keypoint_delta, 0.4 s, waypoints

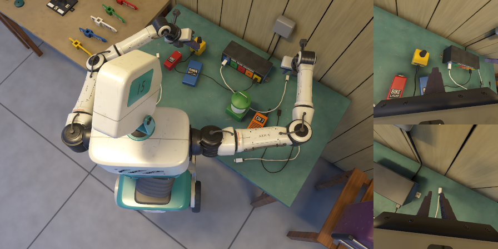R 450 1224 693, 6 95 32, 96 3 -29, 26. L 18 1181 815, 56 81 19, 82 -50 -28, 0. Base. Camera 2095, -2 94 33, 100 3 0

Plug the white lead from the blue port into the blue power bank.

R514531487506500504506497505 L500500500
